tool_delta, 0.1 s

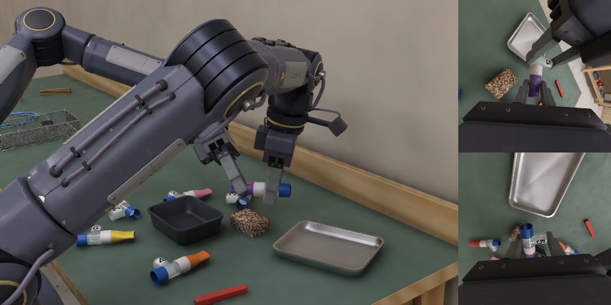R 54 405 934, -20 98 4, -20 0 -98, 49. L 1 408 959, 39 73 -56, -17 -54 -83, 22. Camera 509, -2 33 94, 100 5 0

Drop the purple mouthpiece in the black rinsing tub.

R500500500500500500490 L498499499507500504478
